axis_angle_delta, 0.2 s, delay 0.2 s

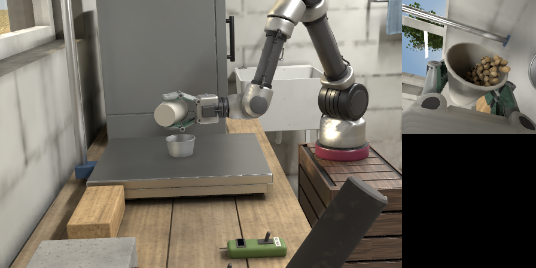R 837 142 182, 99 17 0, 0 2 -100, 74. Camera 744 1703 528, 0 -97 -26, -100 1 -4

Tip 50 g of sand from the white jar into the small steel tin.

position: -0.4 -1.4 0.0; gripper: 7.0
